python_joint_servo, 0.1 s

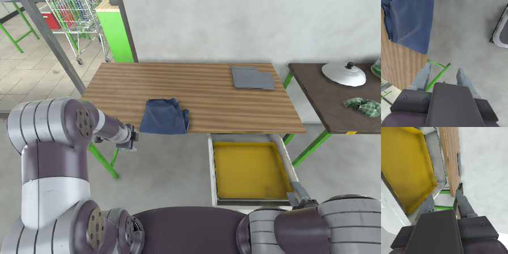R joints 98 28 63 98 -94 -69 -98, 241 -412 282, 94 0 -34, 34 -2 94, 56. L joints 13 -6 58 97 33 10 -135, 440 253 338, 40 0 -92, -92 0 -40, 66. Torso joints 706. Base. Head 0 52. Camera 16 -1 975, 62 0 -78, 0 -100 0
right.servo_j([1.703, 0.493, 1.101, 1.704, -1.649, -1.212, -1.718])
right.gripper.move(0.056)
left.servo_j([0.222, -0.100, 1.005, 1.697, 0.578, 0.169, -2.348])
left.gripper.move(0.066)
torso.move(0.706)
base.move(0.000, 0.000, 0.000)
head.move(-0.001, 0.902)

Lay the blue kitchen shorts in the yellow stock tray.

right.servo_j([1.488, 0.418, 1.151, 1.770, -1.420, -1.243, -1.761])
left.servo_j([0.223, -0.100, 1.006, 1.696, 0.579, 0.172, -2.350])
